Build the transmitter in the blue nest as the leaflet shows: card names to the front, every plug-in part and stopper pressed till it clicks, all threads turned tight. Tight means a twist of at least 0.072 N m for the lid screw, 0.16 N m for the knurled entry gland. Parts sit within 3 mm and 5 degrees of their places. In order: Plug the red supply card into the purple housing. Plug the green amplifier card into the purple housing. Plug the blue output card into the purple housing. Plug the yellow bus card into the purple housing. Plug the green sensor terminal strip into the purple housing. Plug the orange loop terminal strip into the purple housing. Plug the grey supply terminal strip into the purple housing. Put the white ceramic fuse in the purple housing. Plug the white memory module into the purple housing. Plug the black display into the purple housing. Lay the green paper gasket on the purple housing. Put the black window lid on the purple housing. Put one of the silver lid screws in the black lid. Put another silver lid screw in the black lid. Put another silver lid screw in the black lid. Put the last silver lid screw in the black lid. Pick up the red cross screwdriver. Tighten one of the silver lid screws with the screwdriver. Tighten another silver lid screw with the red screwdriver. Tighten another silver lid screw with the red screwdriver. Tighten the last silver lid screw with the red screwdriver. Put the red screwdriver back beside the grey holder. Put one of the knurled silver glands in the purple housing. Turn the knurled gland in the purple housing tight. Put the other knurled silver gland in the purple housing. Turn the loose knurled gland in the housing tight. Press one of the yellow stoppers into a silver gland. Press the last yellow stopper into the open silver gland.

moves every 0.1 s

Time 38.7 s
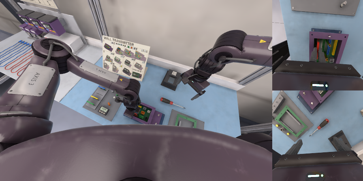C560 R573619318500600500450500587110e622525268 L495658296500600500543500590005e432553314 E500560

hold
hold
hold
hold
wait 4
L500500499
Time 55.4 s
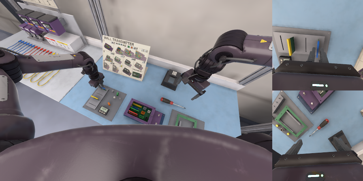C560 R573619318500600500450500587110e622525268 L430663351500600500541500591016e398550298 E500560

L500508499
hold
hold
L500498499501500499484
hold
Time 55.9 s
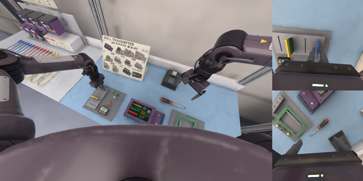C560 R573619318500600500450500587110e622525268 L429665351501600501541499591016e398551298 E500560

L499499499500500500500
hold
hold
hold
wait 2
L500494499
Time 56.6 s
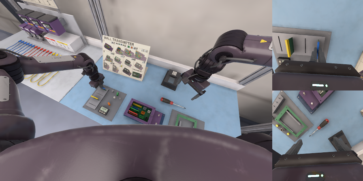C560 R573619318500600500450500587110e622525268 L429665351500600500541500591005e398551298 E500560

L501488498
L502484498
L504483496
L513481491
L522480484e502488501
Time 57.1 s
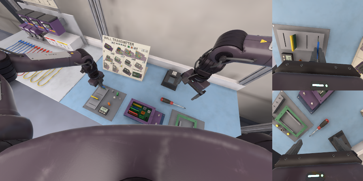C560 R573619318500600500450500587110e622525268 L432657349500600500541499591005e396547297 E500560

L532480479
L539482475
L543485472
L544486472
L543486472
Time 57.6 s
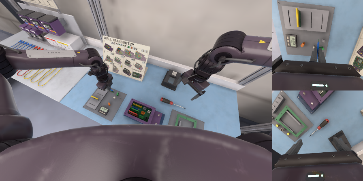C560 R573619318500600500451500587110e622526268 L453648337500600501541499591005e399544299 E500560

L543486472e519495513
L543486472e525495515
L543486472e526496515
L543486472
L543486472
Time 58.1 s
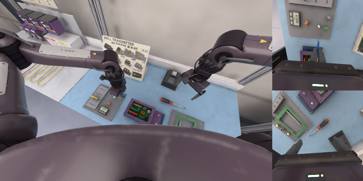C560 R573619318500600500451500587110e622525268 L477640322500600501541499591005e411541306 E500560

L543487472e539492515
L543491472e543486513
L539502475e541497511
L532514478e535511509
L518525487e525517506
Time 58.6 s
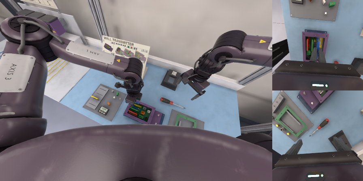C560 R573619318500600500451500587110e621525268 L497638309500600500541500591005e432540313 E500560

L504533495e511522504
Re499499502 L498529500e503524502
L498520500e500519501
L499510499e501510500
hold
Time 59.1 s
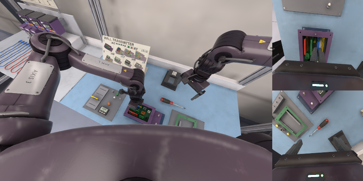C560 R573619318500600500450500587110e622525268 L501652307500600500541500591005e436550314 E500560

hold
hold
hold
hold
L498499499
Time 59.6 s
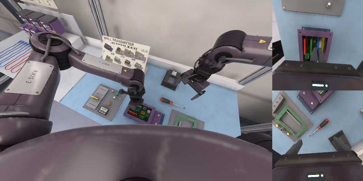C560 R573619318500600500450500587110e622525268 L501652307500600500541500591005e435549314 E500560

L498499499
hold
hold
hold
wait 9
L499505498
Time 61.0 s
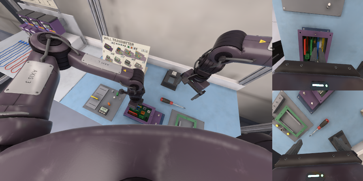C560 R573619318500600500450500587110e622525268 L500653307500600500541500591005e435549314 E500560

L499510498
L499511498
L499510499
L499511498499501499500
L499514498
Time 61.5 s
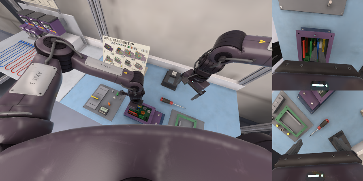C560 R573619318500600500450500587110e622525269 L501657308501600500542500591005e436552315 E500560

hold
L499509498
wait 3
L499506498
L499504498
L499501498
